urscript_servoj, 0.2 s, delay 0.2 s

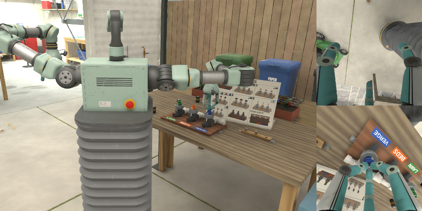R joints 41 91 -42 114 -123 106 115, 335 -499 135, 0 0 -100, 59 81 1, 7, tips 0 -11 146, 10 6 146, -10 6 146. L joints -10 116 26 121 -95 107 -86, 333 386 313, 0 0 -100, 0 -100 0, 142, tips 0 82 147, 71 -41 147, -71 -41 147. Torso joints 402. Base. Camera -1133 -149 644, 95 -3 -32, -3 -100 2
servoj([0.7084, 1.5951, -0.7378, 1.9938, -2.1530, 1.8531, 2.0155]) # right
rq_move(242) # right
set_thumb([0.000, -0.011, 0.146]) # right
set_index([0.010, 0.006, 0.146]) # right
set_middle([-0.010, 0.006, 0.146]) # right
servoj([-0.1728, 2.0293, 0.4488, 2.1038, -1.6537, 1.8741, -1.4979]) # left
rq_move(0) # left
set_thumb([0.000, 0.082, 0.147]) # left
set_index([0.071, -0.041, 0.147]) # left
set_middle([-0.071, -0.041, 0.147]) # left
set_torso([0.402])
set_base([0.000, 0.000, 0.0000])

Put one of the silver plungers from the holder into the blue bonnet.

servoj([0.7082, 1.5942, -0.7384, 1.9937, -2.1534, 1.8521, 2.0161]) # right
rq_move(226) # right
set_thumb([0.000, -0.017, 0.146]) # right
set_index([0.014, 0.008, 0.146]) # right
set_middle([-0.014, 0.008, 0.146]) # right
